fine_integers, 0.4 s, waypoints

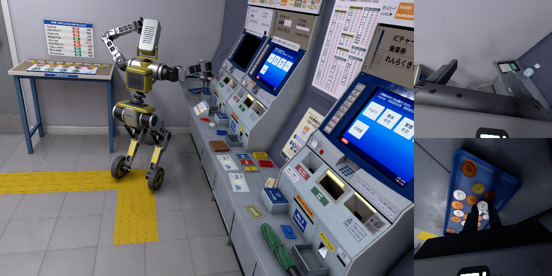R 518 -330 18, -21 -1 -98, 7 -100 0, 22. L 466 253 423, 89 16 -42, 17 -98 0, 110. Base. Camera -1884 -1117 778, 86 25 -44, 33 -94 11
51820,-32957,1812,31160,1098,-3254,2184,46574,25334,42344,-25640,-2260,-16337,11000,0,0,0

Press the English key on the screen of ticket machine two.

48540,-29990,5765,31180,1070,-3140,1777,46657,25242,42340,-25763,-2217,-16257,11000,5,-14,-2
